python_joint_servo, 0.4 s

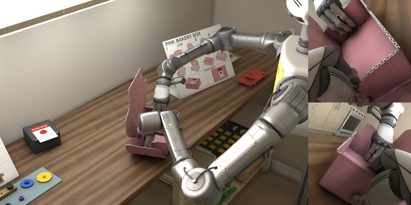R joints 55 55 -66 99 118 -45 -60, 585 -119 34, -2 28 -96, -4 96 28, 5, tips 17 41 132, 24 62 133, 7 62 133, -11 63 131. L joints 37 41 -46 111 59 -63 -23, 600 100 20, 19 3 -98, -18 98 -1, 0, tips 17 -39 134, 24 -51 135, 7 -52 133, -11 -53 130. Torso joints 770. Base. Camera 223 1409 1063, 22 -83 -52, -96 -26 2
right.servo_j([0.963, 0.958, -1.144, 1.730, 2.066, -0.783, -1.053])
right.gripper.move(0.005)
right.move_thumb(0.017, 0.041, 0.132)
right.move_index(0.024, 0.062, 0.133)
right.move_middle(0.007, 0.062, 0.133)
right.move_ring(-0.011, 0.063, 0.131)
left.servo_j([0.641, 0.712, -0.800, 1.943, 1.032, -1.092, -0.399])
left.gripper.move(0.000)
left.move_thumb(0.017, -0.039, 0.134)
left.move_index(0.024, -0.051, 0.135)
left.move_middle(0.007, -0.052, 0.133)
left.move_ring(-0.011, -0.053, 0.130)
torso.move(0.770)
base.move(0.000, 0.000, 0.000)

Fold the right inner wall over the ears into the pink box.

right.servo_j([1.095, 0.945, -1.298, 1.791, 1.857, -0.776, -0.800])
right.gripper.move(0.000)
right.move_thumb(0.013, 0.066, 0.122)
right.move_index(0.023, 0.051, 0.129)
right.move_middle(0.006, 0.057, 0.132)
right.move_ring(-0.011, 0.060, 0.130)
left.servo_j([0.630, 0.704, -0.812, 1.915, 1.032, -1.078, -0.420])
left.move_thumb(0.021, -0.073, 0.119)
left.move_index(0.020, -0.035, 0.126)
left.move_middle(0.006, -0.046, 0.130)
left.move_ring(-0.012, -0.051, 0.130)
torso.move(0.769)
